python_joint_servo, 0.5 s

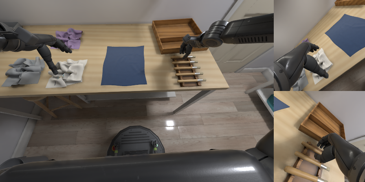R joints -45 136 27 97 74 -27 63, 597 -319 45, 0 0 -100, 100 0 0, 30, tips 15 25 125, 21 69 125, 4 70 125, -12 70 122, -28 71 109. L joints 105 77 -78 127 77 -75 42, 454 287 173, 0 0 -100, -99 17 0, 96, tips 15 12 123, 21 -106 124, 4 -106 125, -13 -107 122, -28 -104 102. Torso joints 175. Base. Head -3 54. Camera 149 -4 475, 44 -3 -90, -5 -100 1
right.servo_j([-0.778, 2.370, 0.477, 1.690, 1.298, -0.478, 1.096])
right.gripper.move(0.030)
right.move_thumb(0.015, 0.025, 0.125)
right.move_index(0.021, 0.069, 0.125)
right.move_middle(0.004, 0.070, 0.125)
right.move_ring(-0.012, 0.070, 0.122)
right.move_little(-0.028, 0.071, 0.109)
left.servo_j([1.827, 1.340, -1.353, 2.214, 1.340, -1.304, 0.736])
left.gripper.move(0.096)
left.move_thumb(0.015, 0.012, 0.123)
left.move_index(0.021, -0.106, 0.124)
left.move_middle(0.004, -0.106, 0.125)
left.move_ring(-0.013, -0.107, 0.122)
left.move_little(-0.028, -0.104, 0.102)
torso.move(0.175)
base.move(0.000, 0.000, 0.000)
head.move(-0.055, 0.938)

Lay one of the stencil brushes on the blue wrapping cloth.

right.servo_j([-0.823, 2.369, 0.483, 1.677, 1.233, -0.459, 1.147])
right.move_middle(0.004, 0.069, 0.126)
